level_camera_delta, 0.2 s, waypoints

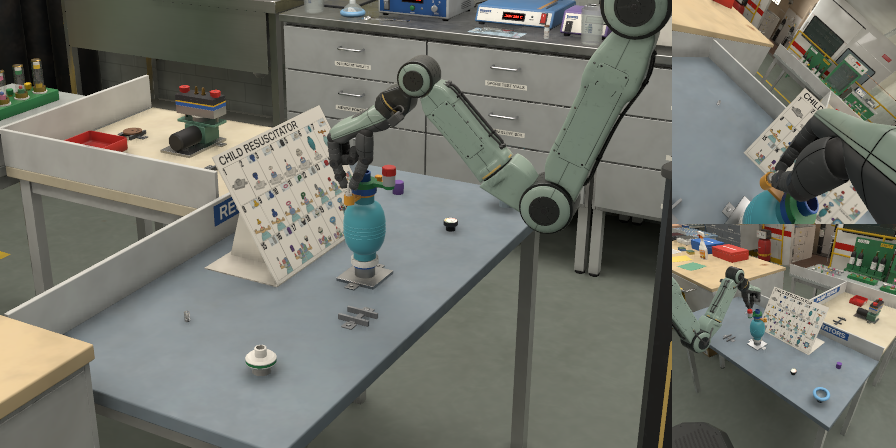R 12 754 2009, -6 100 4, -93 -7 35, 0, tips 20 46 149, 22 65 150, 8 53 80, -13 50 71. Base. Camera 994, -1 39 92, 100 2 0

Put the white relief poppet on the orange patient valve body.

R500505501500500500501t501505499i501494498m500500500r500500500
